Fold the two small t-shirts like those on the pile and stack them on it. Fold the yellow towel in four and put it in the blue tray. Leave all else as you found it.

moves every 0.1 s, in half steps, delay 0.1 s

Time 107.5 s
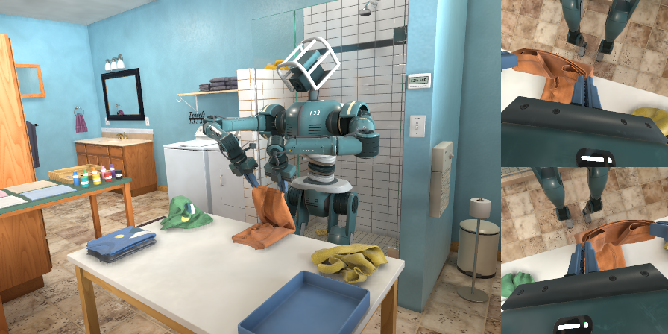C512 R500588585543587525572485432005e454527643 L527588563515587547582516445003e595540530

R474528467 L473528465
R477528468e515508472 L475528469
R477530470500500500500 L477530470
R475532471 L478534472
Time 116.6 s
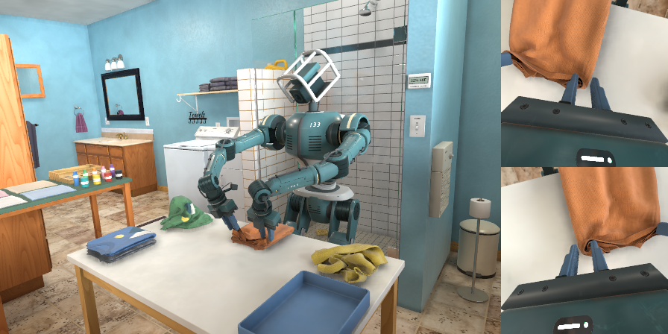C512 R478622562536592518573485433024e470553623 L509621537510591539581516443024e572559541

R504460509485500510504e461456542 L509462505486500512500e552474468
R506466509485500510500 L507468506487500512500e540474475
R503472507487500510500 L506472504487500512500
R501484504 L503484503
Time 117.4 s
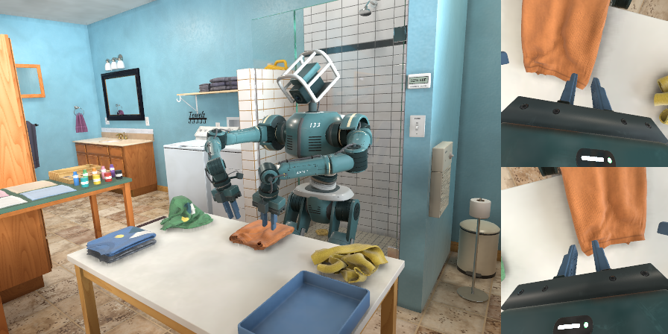C512 R478612564526596505574483435028e459542634 L511613538499596527579517441027e586553533

R513504512497500503500 L509504516494500502500
R525508524494500507500 L517508532491500506500
R538510534492500507500 L525512546491500506500
R544510540490500508500 L527512552491500506500
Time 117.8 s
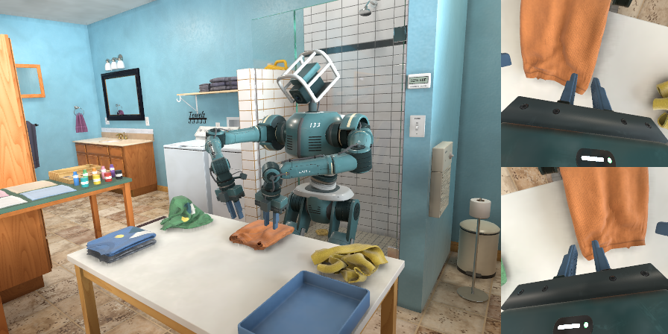C512 R482614568523597503575484436028e457542637 L513614543497597523579517440027e589553532

R547512542493500509500 L529514555490500506500
R547514542493500509500e489488522 L529514557490500506500
R544516540492500507500e493486516 L531516555491500504500
R538516536492500507500 L525516546491500504500
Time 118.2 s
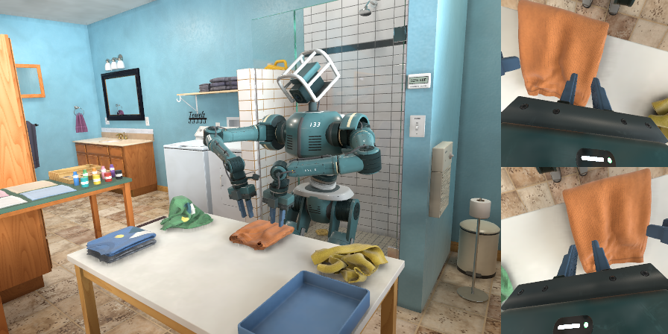C512 R492616576517599496576485437028e454539643 L520616554493598516578516439027e596554530

R531518529492500507500 L519518537491502506500e512504497
R520516518494500507500 L514516524491502506500
R512522513498500505500 L510522513
R507528506 L505526507
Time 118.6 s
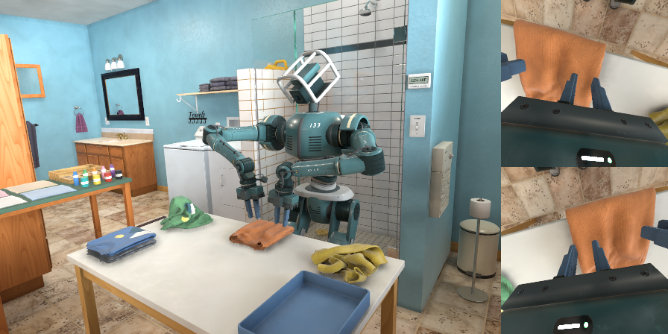C512 R498620582511599491577486438028e453538645 L524620562489599509577514438027e599555529

R501532504 L501528504
R501534502 L501530502
R501528502 L503526501
R503520503 L503518503
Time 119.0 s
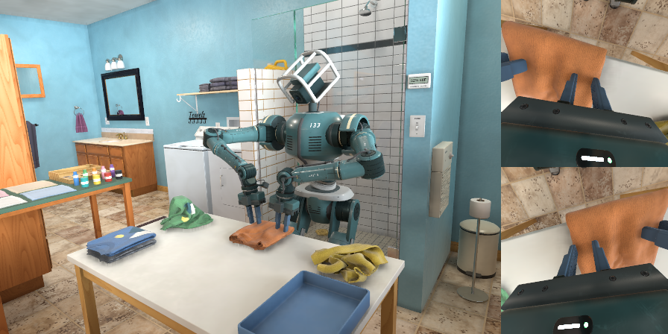C512 R499627583511599491577486438028e454541644 L524626562489599509577514438027e599558530

R504510505 L504508505
R505502507 L505502507
R507500508 L507500508
R508500510 L508500510
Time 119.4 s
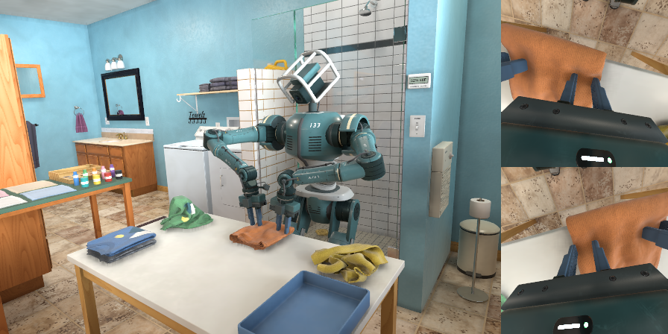C512 R500629584511599491577486438028e454543644 L525628563489599509577514438027e599559530

R508500510 L508500510
R508500510 L509502512
R508500510 L509502512
R506500510 L508500510
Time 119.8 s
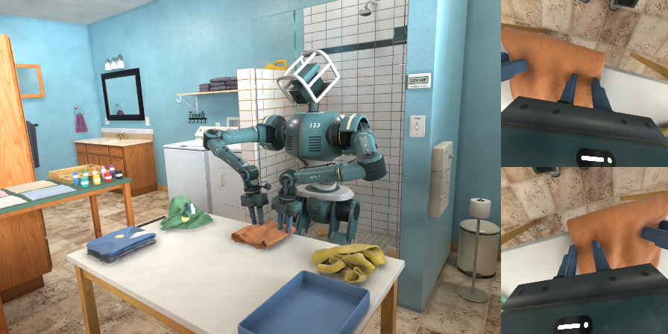C512 R501629586511599491577486438028e454543644 L527628566489599509577514438027e600560530

R506500509 L505500507
R505498507 L504498505
R503490503 L503490503
R501478502 L501478502
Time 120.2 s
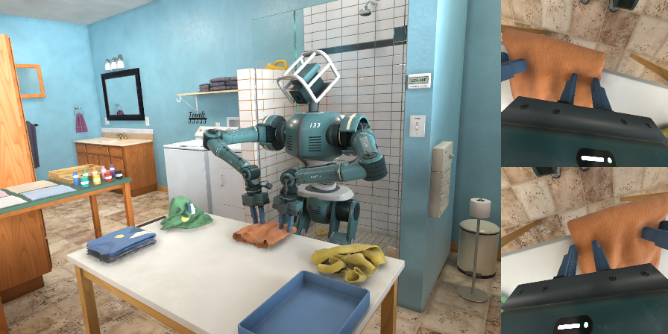C512 R503628588511599492577486438028e453543645 L528628567489599509577514438027e601560530

R501464502e497474508 L501466502
R501454502e496468510 L501456502
R502454499e496472510 L501456502
R503462501e499478507 L500464500
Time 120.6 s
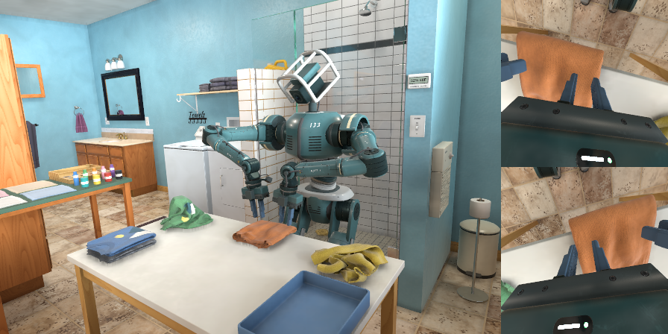C512 R503620588511599491577486438028e453538646 L528620567489599509577514438027e601557529

R501478502 L500478500
Le499488498
hold
hold
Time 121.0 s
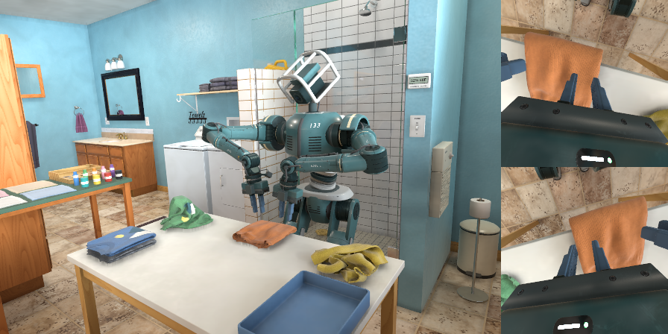C512 R503616588511599491577486437028e453535647 L528616567489599509577514438027e601554529

hold
hold
B496500500
B484500500
B468500500
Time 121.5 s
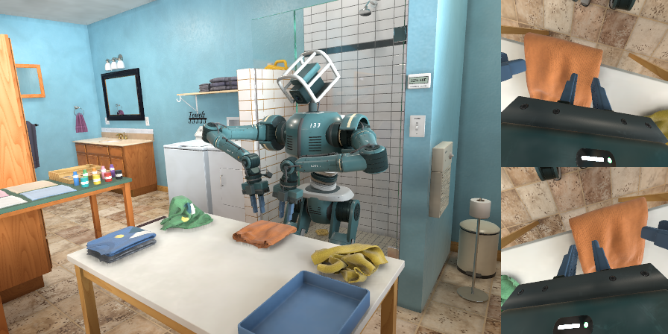C512 R503617588511599492577486437028e453535648 L529616568489599509577514438027e601553529

B459500500
B462500500
B475500500
R496502495
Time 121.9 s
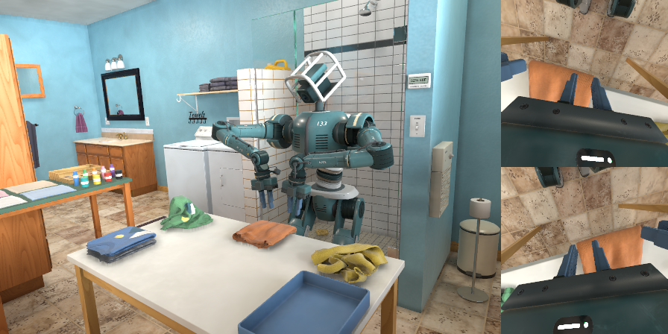C512 R514616601510599491577486438028e462535659 L539616581489599509577514438027e611553540

hold
hold
hold
hold
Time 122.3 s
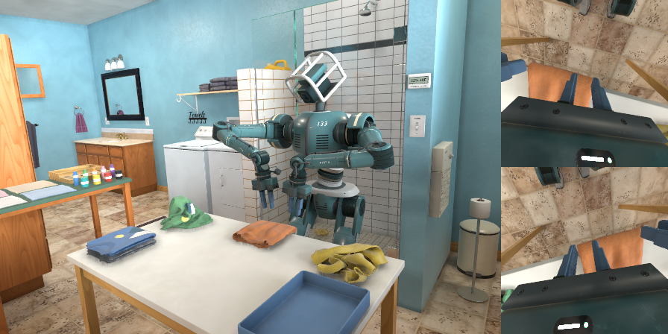C512 R514616601511599492577486438028e464535661 L539616581489599509577514438027e612553542

hold
hold
R499498503500486504503 L506494493499500498500
R498496505499470509504 L512486487
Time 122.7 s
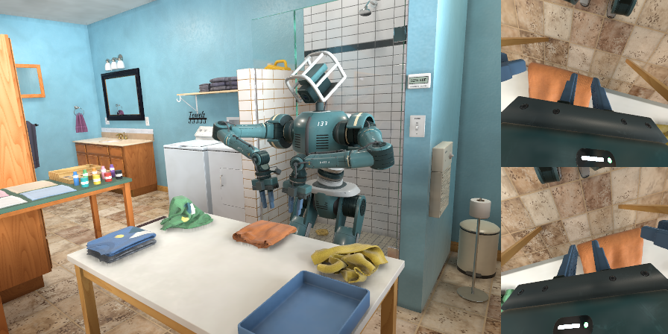C512 R514616601510599492578487438029e464535661 L539616581489599509577514438027e612553542

R498494505499466509500 L516482481497500497500
R496494506499464509500 L520482479
R496492506500464511500 L519480477499500496500
R496492506500466511504 L521478477499500496500
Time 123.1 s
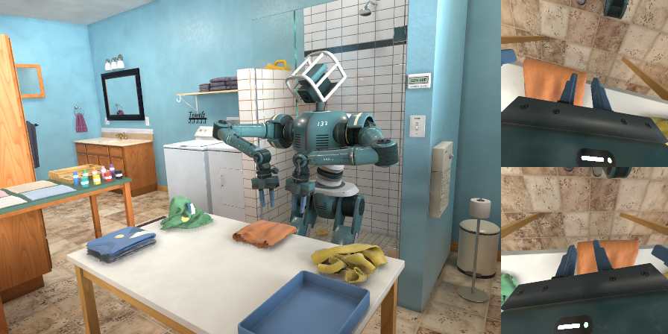C512 R513615603506600493592492461032e464534660 L543612577491599507577511437027e615551541

R496492506500466511500 L522478474497500497500
R495494509500466511500e505482496 L524476473497500497500
R497494508501464508500 L523474471
R498494505501464508504 L524474473499500496500
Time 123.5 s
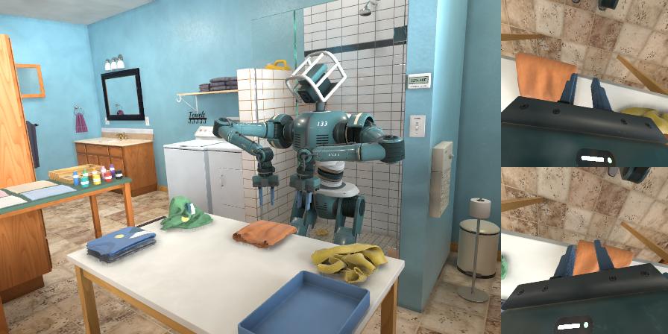C512 R512613604500600494599500485036e465531659 L548607571493600505577509437027e621548541

R497496503500466511500 L524476473
R499498503498466512500 L523476471497500497500
R501498502498466512500 L525476471497500497500
R501500502498466512503 L524476473497500497500
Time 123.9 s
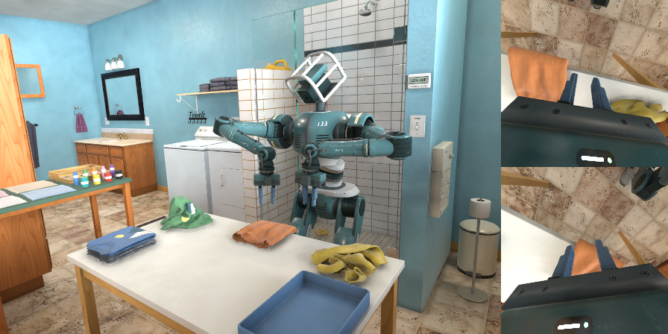C512 R512613605494600493599507512040e466529658 L553602565496600504578506437027e627545541

R502502499496466512500 L523476476497500497500
R502504499496466512500 L521478477499500496500e517484500
R504504499496466512500 L519480477499498496500e516482502
R504504499494466513504 L518482480497498497500
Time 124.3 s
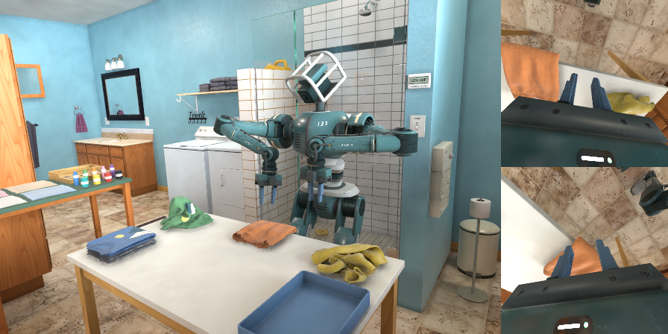C512 R512613605488599488592516536043e467528656 L558597560498600502578503437027e632542541

R504504499494466513500 L515486483497500497500
R503504497496468512500e510488487 L511486485499500496500
R505504496497468514500 L507492491
R506506498497466514503
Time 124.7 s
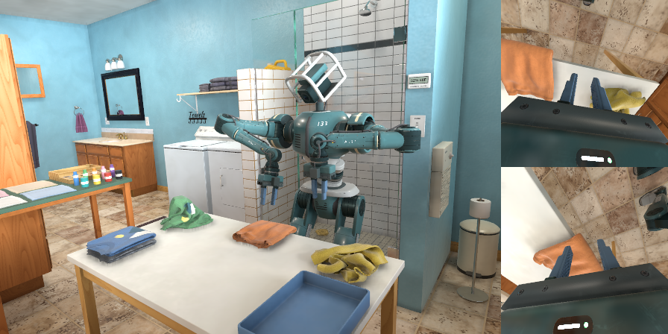C512 R513614604482597481578526557047e468526654 L560594556500600500578500438027e634540541

R506506498496466512500
R506506498494468513500
R505508496486480519500
R507510497478494522503
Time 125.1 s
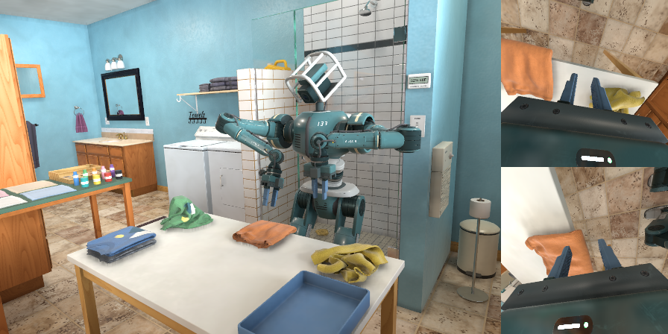C512 R514615603477593472559536572050e470525651 L561594556500600500578500438027e635540541

R511510496474500521500
R512512493472500522500
R515516490470500523500
R517518489470502523503e544544439
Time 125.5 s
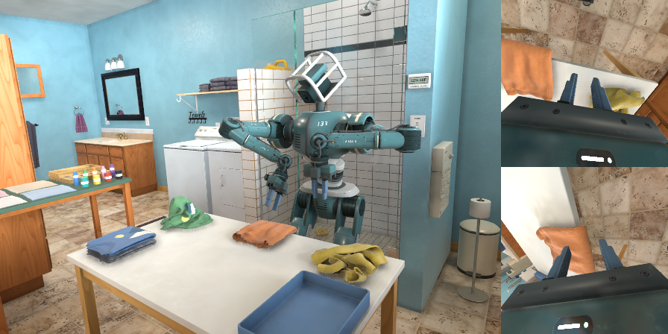C512 R516618602463581455550558564053e474530643 L561594556500600500578500438027e635540541

R518518491472502522500
R518518491472500522500
R519518488472500522500
R519518488472500522503
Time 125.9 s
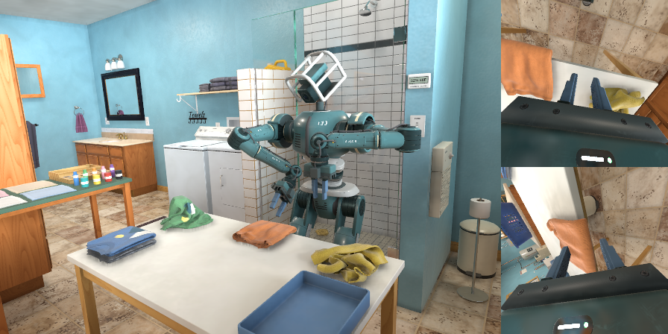C512 R520622600451563439539578549056e485542631 L561594556500600500578500438027e635540541

R519520488470500523500
R517516489474500521500
R512510493484500513500e516558502
Re473556530
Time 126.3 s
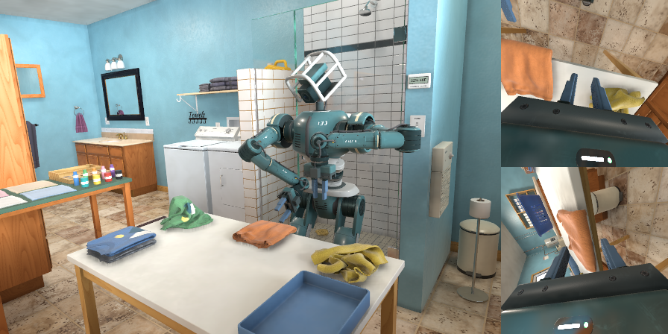C512 R524625597443541429526591532059e497555624 L561594556500600500578500438027e635540541

Re456556546
R498498501500500500500e458558551
Re464560555
Re471560557
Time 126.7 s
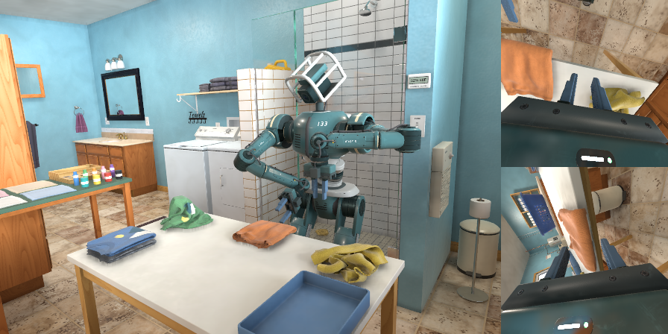C512 R524625598443540429525592531059e490567632 L561594556500600501578500438027e635540541

Re476558559
R497500499e484560562
Re489558563
Re497556562
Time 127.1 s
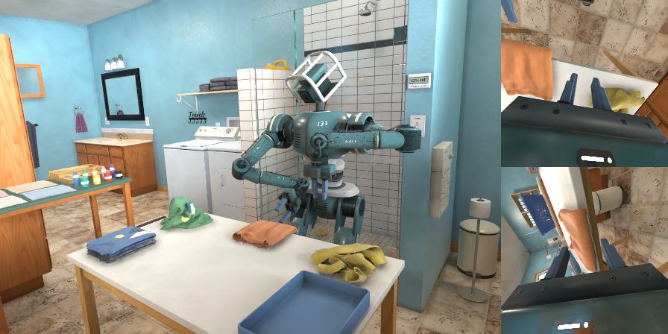C512 R524625598443540429525592531059e485580645 L561594556500600500578500438027e635540541

Re502556564
R500500500e507556566
Re513554566
R498500501e520550565
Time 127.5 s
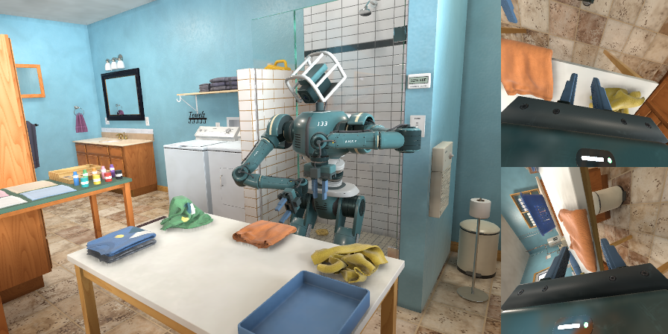C512 R524625597443541429525591532059e485592659 L561594556500600501578500438027e635540541

R498500501498500501500e527550567
Re532546565
Re537544565
Re543542565
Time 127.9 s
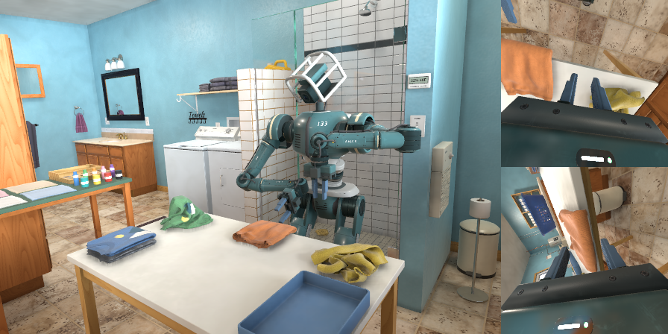C512 R524625597443540428525592531059e490603673 L561594556500600500578500438027e635540541

R498500501e549540562
Re552536561
R500502500497500503500e552528550
R507506495486502512500e539516527
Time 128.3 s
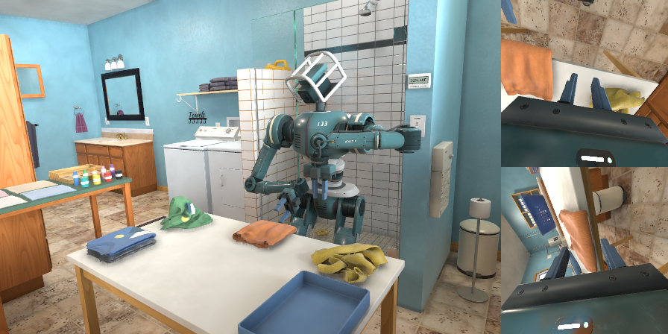C512 R524625597443540428525592531059e500611687 L561594556500600501578500438027e635540541

R513512490476502520503
R517512489472500522500
R513510490474498521500
R510508487479498517500
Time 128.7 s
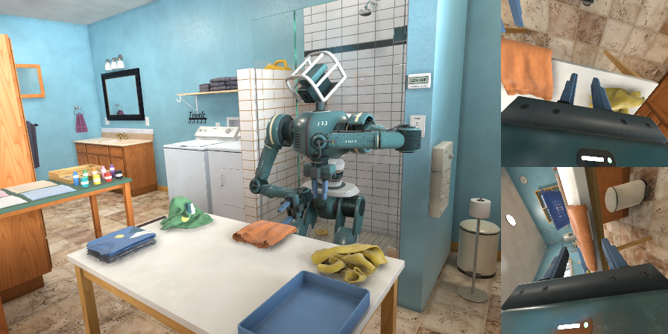C512 R527628596438519424512598515062e506614690 L561594556500600500578500438027e635540541

R506506483482500514500
R501504482486500512500
R499502487488500509500
R500502494493500505500
